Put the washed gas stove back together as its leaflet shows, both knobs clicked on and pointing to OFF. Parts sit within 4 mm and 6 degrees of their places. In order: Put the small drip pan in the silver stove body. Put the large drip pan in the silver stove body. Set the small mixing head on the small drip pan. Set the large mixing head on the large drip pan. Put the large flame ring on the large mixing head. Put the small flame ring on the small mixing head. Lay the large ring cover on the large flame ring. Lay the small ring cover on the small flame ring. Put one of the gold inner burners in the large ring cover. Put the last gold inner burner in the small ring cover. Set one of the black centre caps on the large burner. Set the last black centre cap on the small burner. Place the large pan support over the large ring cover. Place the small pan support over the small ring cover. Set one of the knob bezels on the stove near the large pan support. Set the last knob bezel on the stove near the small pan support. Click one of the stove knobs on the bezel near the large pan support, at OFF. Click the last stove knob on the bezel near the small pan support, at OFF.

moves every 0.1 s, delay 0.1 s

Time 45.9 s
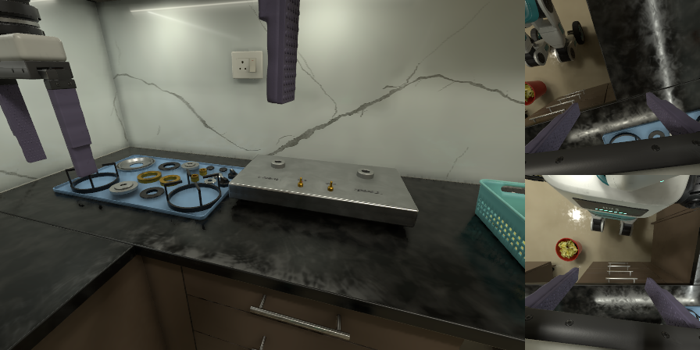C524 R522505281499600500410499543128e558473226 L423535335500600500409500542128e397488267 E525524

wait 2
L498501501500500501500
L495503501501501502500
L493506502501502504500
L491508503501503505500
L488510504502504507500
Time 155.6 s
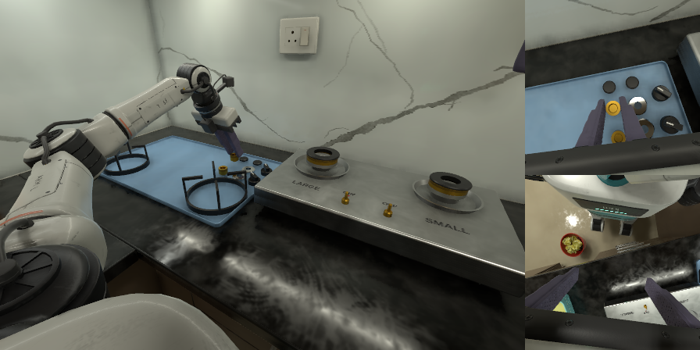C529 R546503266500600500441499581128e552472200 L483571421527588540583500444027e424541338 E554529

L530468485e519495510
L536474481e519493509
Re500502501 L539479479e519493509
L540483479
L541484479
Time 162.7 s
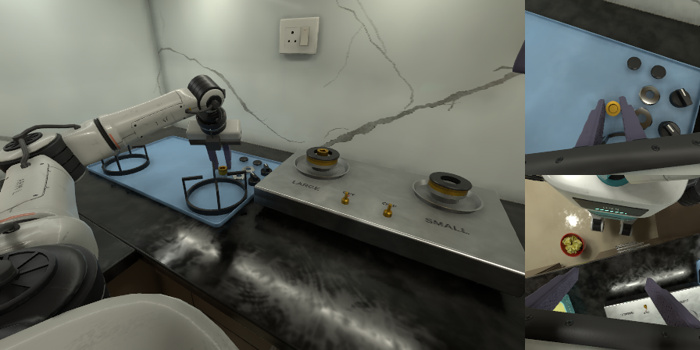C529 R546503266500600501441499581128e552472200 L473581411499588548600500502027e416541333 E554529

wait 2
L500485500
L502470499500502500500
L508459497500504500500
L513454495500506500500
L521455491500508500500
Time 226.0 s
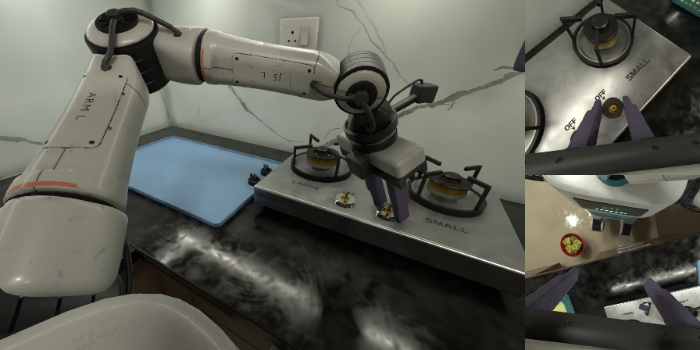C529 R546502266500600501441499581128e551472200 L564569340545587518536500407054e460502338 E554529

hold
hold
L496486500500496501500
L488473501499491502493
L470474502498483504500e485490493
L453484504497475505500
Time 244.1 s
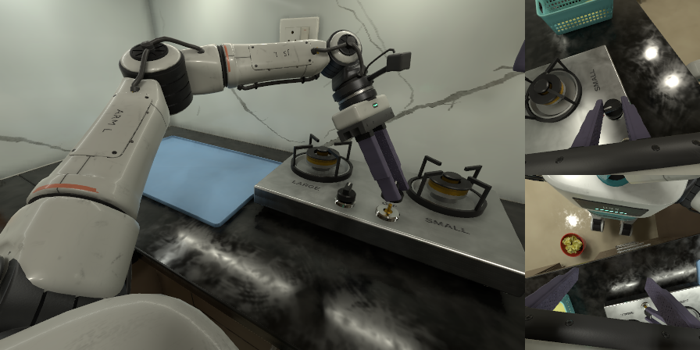C529 R546503266500600501441499581128e551471200 L564559337541582460431500428034e465511342 E554529

L500510500
L500508500
L500508500
L499508500
L499508501
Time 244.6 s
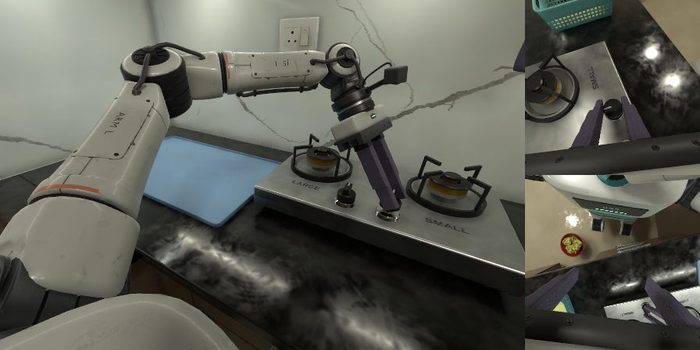C529 R546503266500600501441499581128e551471200 L564564337541582460431500428034e464513343 E554529

L499506501
hold
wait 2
L499505501
L499508501
L499511501
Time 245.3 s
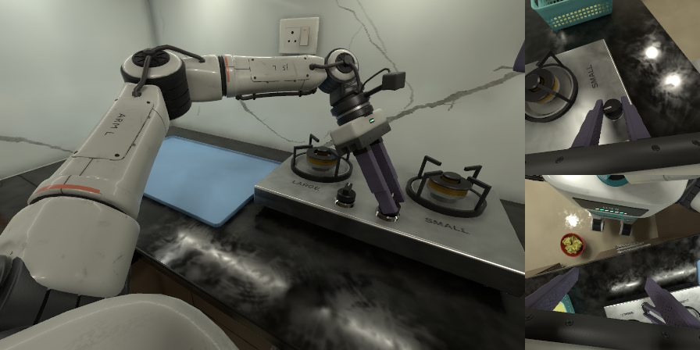C529 R546503266500600501441499581128e552472200 L564565337542581460431500428034e464513343 E554529

L499513501
hold
hold
L499508502
L499505502
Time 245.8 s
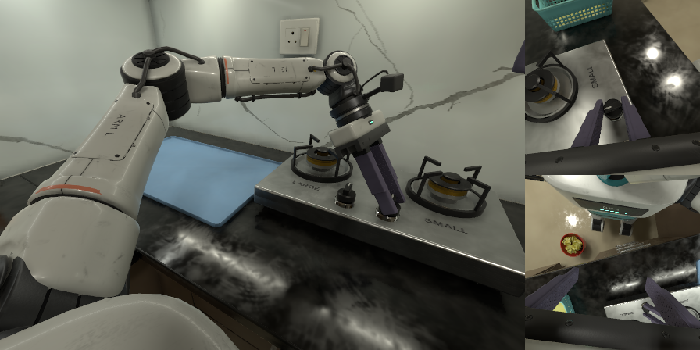C528 R546503266500600501441499581128e552472200 L565565337543581460431501428034e464514344 E554529

L499501502
L499498502
L499497501
hold
hold
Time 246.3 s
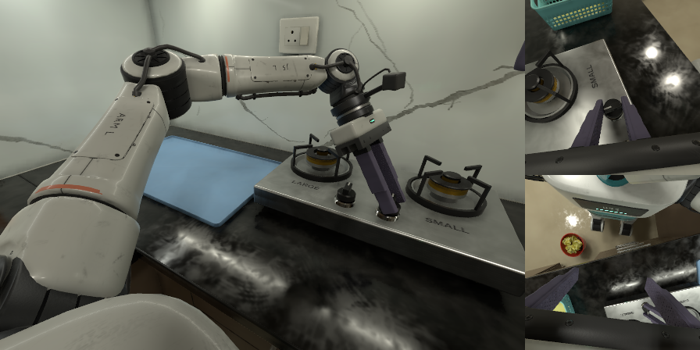C529 R546502266500600501441499581128e551471200 L564565337542582460431500428034e464513343 E554529

L499497502501500501514
hold
L499497502500500500500
hold
hold
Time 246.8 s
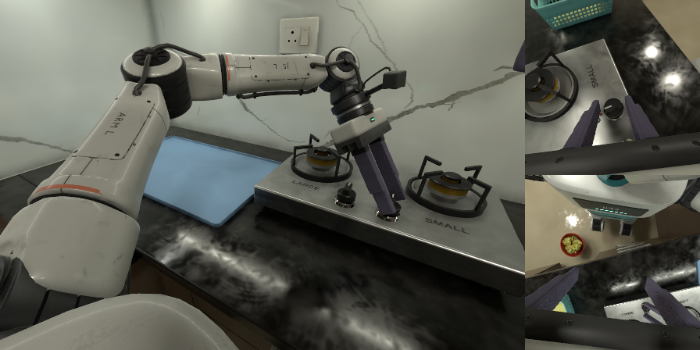C529 R546503266500600500441499581128e552471200 L564565337541582460430500428048e464513343 E554529

hold
hold
hold
L500484500
L499467499
L493456494
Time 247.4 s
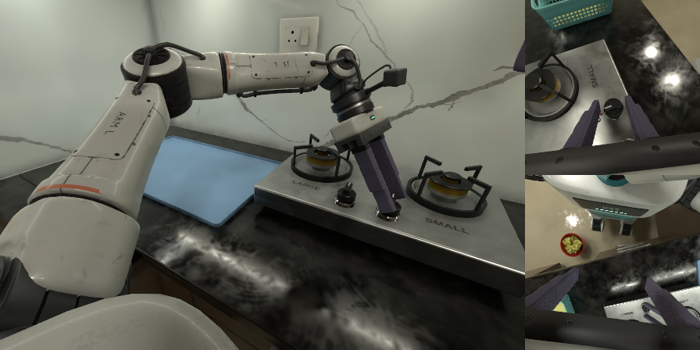C529 R546503266500600500441499581128e551471200 L564560337541582460431500428048e465510342 E554529

L487453490e493486493
L478456485e483489494
L471464480e475492495
L469475479e473497496
L473485482e477501497
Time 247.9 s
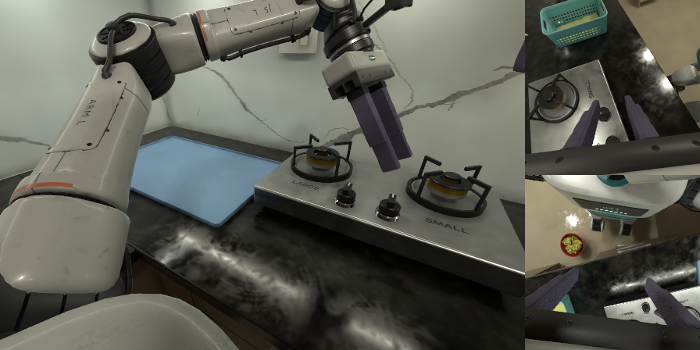C529 R546503266500600500441499581128e552472200 L553537330542582461431501428048e454505339 E554529

L485493490
L496498497
hold
L500501500
hold
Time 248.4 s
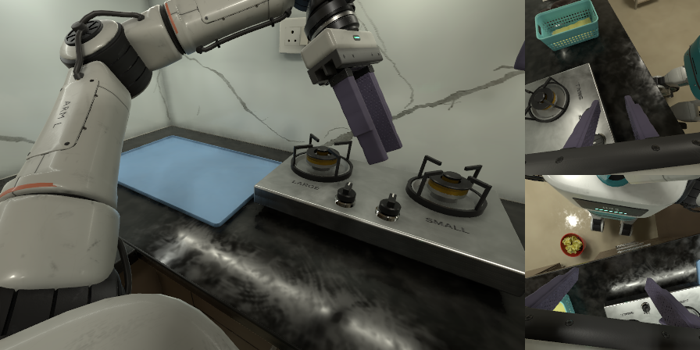C529 R546502266500600501441499581128e551472200 L548534326541582460431500428048e451505338 E554529

hold
hold
hold
hold
hold
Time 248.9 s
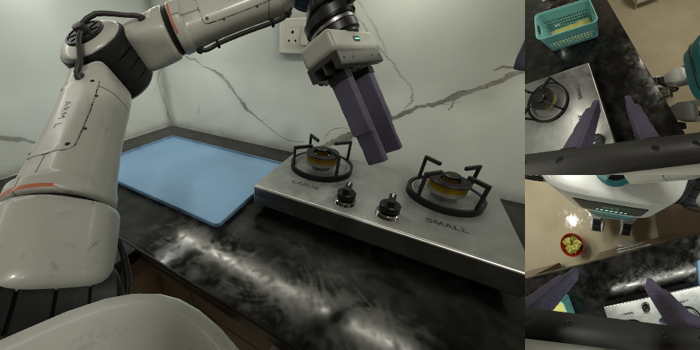C529 R546502266500600501441499581128e551472200 L548535326541582460430500428048e451505338 E554529

hold
hold
hold
hold
hold
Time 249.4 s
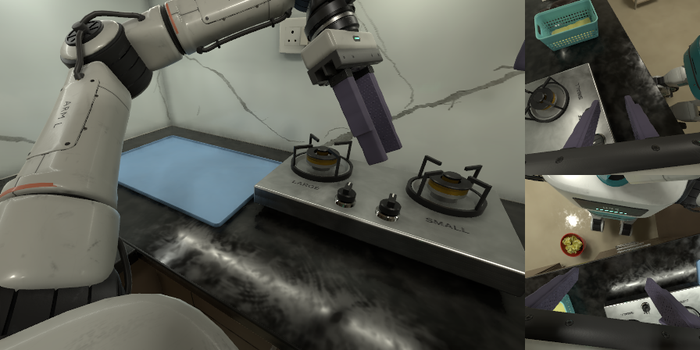C529 R546502266500600501441499581128e551472200 L548535326541582460430500428048e451505338 E554529

done
